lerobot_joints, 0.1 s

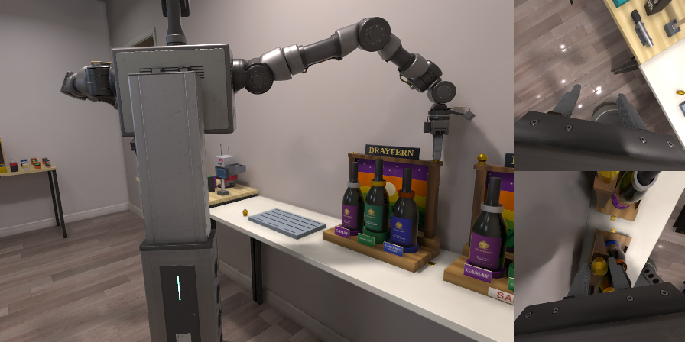R joints 20 113 -97 65 -20 45 7, 34 -864 367, 0 0 -100, -91 41 0, 34. L joints 96 46 -117 118 -59 -25 -27, 513 296 309, 34 -3 -94, -9 -100 0, 66. Torso joints 910. Base. Camera -1029 -250 542, 98 0 -19, 0 -100 -4
{"right_j1.pos": 20.4, "right_j2.pos": 112.7, "right_j3.pos": -96.9, "right_j4.pos": 65.4, "right_j5.pos": -19.9, "right_j6.pos": 44.7, "right_j7.pos": 7.2, "right_grip.pos": 30, "left_j1.pos": 95.8, "left_j2.pos": 45.7, "left_j3.pos": -116.7, "left_j4.pos": 118.1, "left_j5.pos": -59.2, "left_j6.pos": -24.7, "left_j7.pos": -27.3, "left_grip.pos": 60, "t1.pos": 909.8, "forward.pos": 0.0, "left.pos": 0.0, "turn_left.pos": 0.0}

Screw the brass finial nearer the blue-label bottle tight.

{"right_j1.pos": 21.7, "right_j2.pos": 112.6, "right_j3.pos": -96.6, "right_j4.pos": 65.0, "right_j5.pos": -22.2, "right_j6.pos": 44.7, "right_j7.pos": 11.5, "right_grip.pos": 23, "left_j1.pos": 95.8, "left_j2.pos": 45.7, "left_j3.pos": -116.7, "left_j4.pos": 118.1, "left_j5.pos": -59.2, "left_j6.pos": -24.7, "left_j7.pos": -27.3, "left_grip.pos": 60, "t1.pos": 909.8, "forward.pos": 0.0, "left.pos": 0.0, "turn_left.pos": 0.0}
